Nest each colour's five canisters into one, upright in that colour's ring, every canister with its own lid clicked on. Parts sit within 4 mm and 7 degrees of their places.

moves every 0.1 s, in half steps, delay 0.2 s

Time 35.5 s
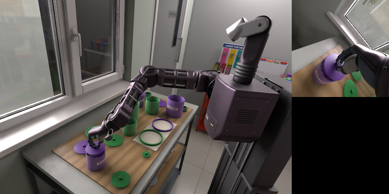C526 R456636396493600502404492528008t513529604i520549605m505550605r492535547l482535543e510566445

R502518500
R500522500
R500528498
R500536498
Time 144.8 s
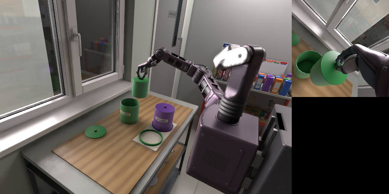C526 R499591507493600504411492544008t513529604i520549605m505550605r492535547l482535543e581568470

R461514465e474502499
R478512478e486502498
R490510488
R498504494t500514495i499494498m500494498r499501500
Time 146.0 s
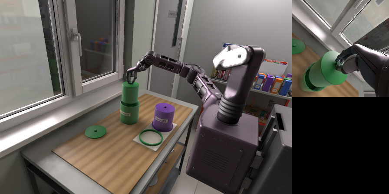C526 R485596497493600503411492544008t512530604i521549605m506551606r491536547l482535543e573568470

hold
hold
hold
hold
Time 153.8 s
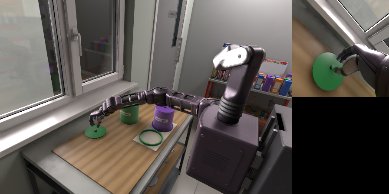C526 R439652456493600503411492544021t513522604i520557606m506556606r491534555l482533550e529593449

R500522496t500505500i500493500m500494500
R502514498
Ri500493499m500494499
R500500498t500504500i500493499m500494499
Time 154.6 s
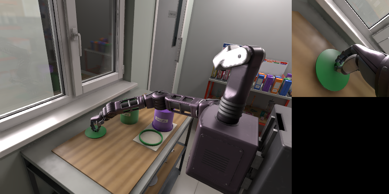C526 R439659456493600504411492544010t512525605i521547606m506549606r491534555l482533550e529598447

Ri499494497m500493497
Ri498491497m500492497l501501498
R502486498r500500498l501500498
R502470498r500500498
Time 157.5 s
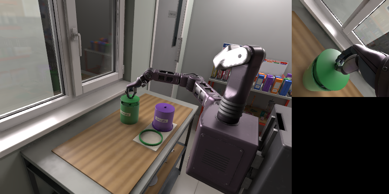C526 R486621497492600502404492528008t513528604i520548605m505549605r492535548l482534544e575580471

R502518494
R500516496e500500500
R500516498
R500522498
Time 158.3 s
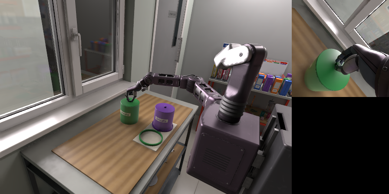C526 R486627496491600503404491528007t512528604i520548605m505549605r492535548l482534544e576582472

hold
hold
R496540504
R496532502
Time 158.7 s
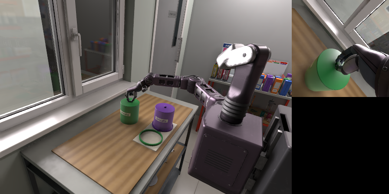C526 R486627496491600503404490528007t512530603i520549606m505551606r492535548l482534544e575583471

R498514502500498496500
R498492502
R500460498500498498500
R506426490500496500500
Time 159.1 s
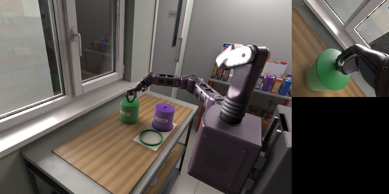C526 R486627496492600502404492527007t512529604i520548606m505550605r492535548l482534544e575583471

R514394478500492502500
R521384468502488502500e522454498
R527390461502482500500t501516494i499493497r500501499l500501499
R533402453500476500500
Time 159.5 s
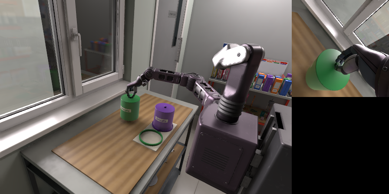C526 R487616495493600502403493524008t513528604i520548605m505549605r492535548l482534544e577579472

R537414447498470500500
R541426443500466500500
R543438439500462500500
R543448439500460500500
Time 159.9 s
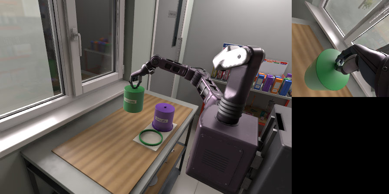C526 R493597487492600501401492510008t513528604i521548605m505549606r492536547l482535543e582572471

R543458441498458500500
R541468443498458498500
R541476443500458498500e522494498
R541482441500458500500e524492498
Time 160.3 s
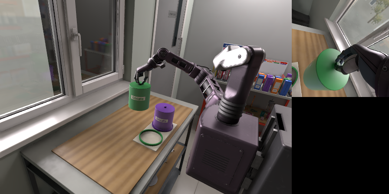C526 R501587476492600499402492483007t513529604i521548605m505549606r492536547l482535543e587570471

R543492441500460500500e526496497
R543506439498460500500e528506497
R543524441498464498500
R541542443498466498500
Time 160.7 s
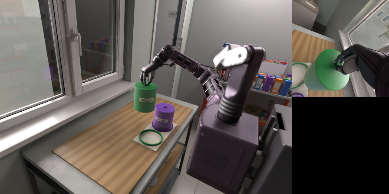C526 R510584465493600497410492457007t513529604i521548605m505549606r492536547l482535543e592569470

R535564449500472500500
R529578457500476500500
R521584468500484500500
R516582476498490500500
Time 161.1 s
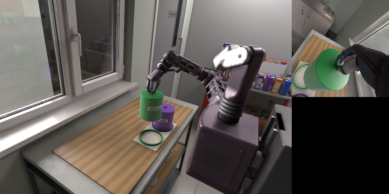C526 R518592455494600496423493437007t513529604i521548605m505549606r492536547l482535543e598574470

R510568484
R506552492500498500500
R502532496
R500518496
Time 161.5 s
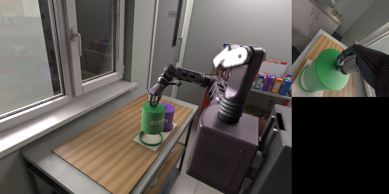C526 R521609450494600494428492431007t513529604i521548605m505549606r492536547l482535543e603579469

hold
hold
R500496498
hold
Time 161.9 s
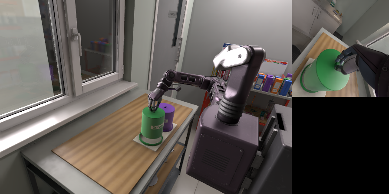C526 R521614450494600495428492431007t513529604i521548605m505549606r492536547l482535543e604581469

hold
hold
hold
hold
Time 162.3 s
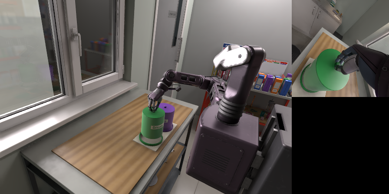C526 R521614450494600495428492431007t513529604i521548605m505549606r492536547l482535543e604581469

hold
hold
R500502496
R500510496
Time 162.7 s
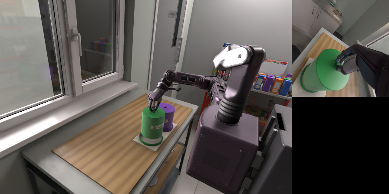C526 R521614450494600495428492431007t513529604i521548605m505549606r492536547l482535543e604581469

R500516496
R500516498
R498514496
R498514496
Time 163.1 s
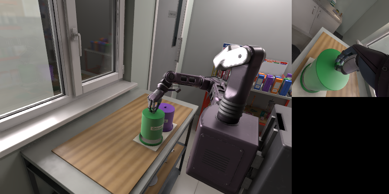C526 R521617450494600495428492431007t513529604i521548605m505549606r492536547l482535543e604581469

R498514496
R500512498
R500512496
R500512496
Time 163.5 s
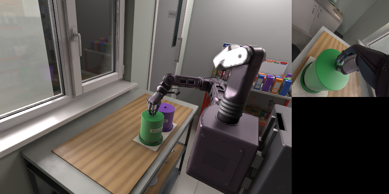C526 R521620450494600495428492431007t513529604i521548605m505549606r492536547l482535543e604582469

R500510496
R500508496
R504506496
R506504494
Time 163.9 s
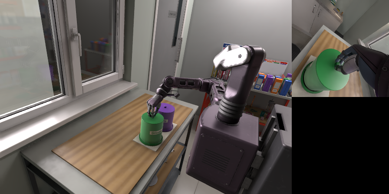C526 R521623450494600495428492431007t513529604i521548605m505549606r492536547l482535543e604583469

R506502494
hold
Rt501517494i498494498
hold
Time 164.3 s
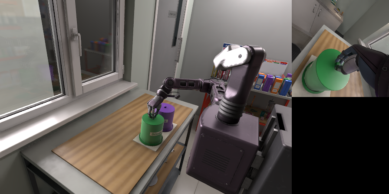C526 R522625449494600495428492431007t513529604i521548605m505549606r492536547l482535543e605583469

hold
R500502496t501508497i499497499m500496498
Rt500499500i500499500m500499500
Rt500498500i500502500m500502500
Rt500496500i501504500m500504500
Rm500504500
Ri500503500
hold
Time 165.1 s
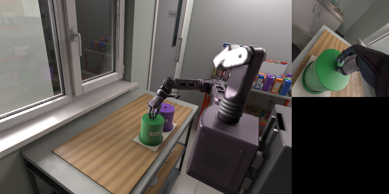C526 R522625449494600495428492431013t512526604i521551605m505552606r492536547l482535543e605583469

Rt501497501
R500494498
R500484498
R500462498t501496500i500504500m500503500r500498502l500499501
R498438498t500499500r500499505l500498505
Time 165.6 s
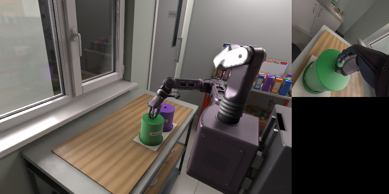C526 R522624449494600495428492431017t512524604i520553605m505554606r492536547l482535543e605583469

R498422498r500499504l500499503
R498414498r500500503l500499502
R500426498r500500502l501499502
R500448498l501499503e494482500
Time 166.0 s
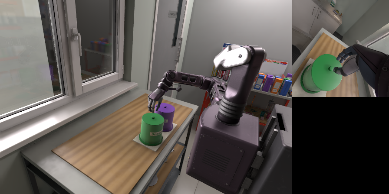C526 R522612449494600495428492431022t513522605i520557605m505557606r492534551l482533546e604581469

R500472498r500500502l501499502
R500488498r500500502l500500502
hold
Rr500500502
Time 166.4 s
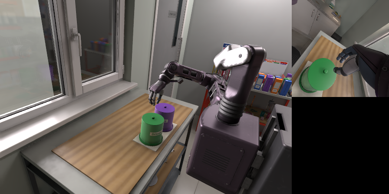C526 R522603449494600495428492431022t513522605i520557605m505557606r492534553l482532549e603578469

hold
hold
hold
R498500498
R496502498
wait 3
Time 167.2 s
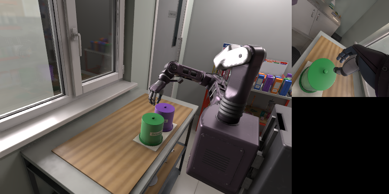C526 R522603449494600495428492431022t513522605i520557605m505557606r492534555l482532550e602578469

hold
hold
hold
hold
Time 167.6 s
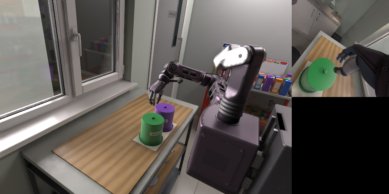C526 R522603449494600495428492431022t513522605i520557605m505557606r492534555l482532550e602578470

hold
hold
hold
hold
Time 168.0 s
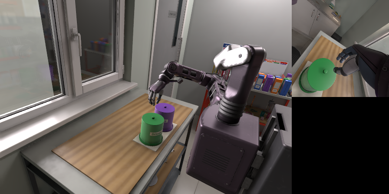C526 R522603449494600495428492431022t513522605i520557605m505557606r492534555l482532550e602578470

done
